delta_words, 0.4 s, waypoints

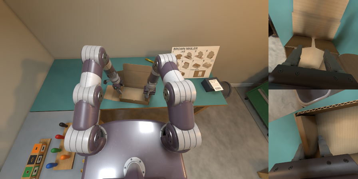R 120 841 420, -5 100 -7, -99 -4 15, 32. L -112 780 460, 21 98 0, 14 -3 99, 65. Base. Head -2 60. Camera 1626, 0 86 50, 100 0 0

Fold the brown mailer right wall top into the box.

R right 8 tipright 1 close 10 L right 1 down 7 near 2 tipnear 1 open 1 B500500500 E500499
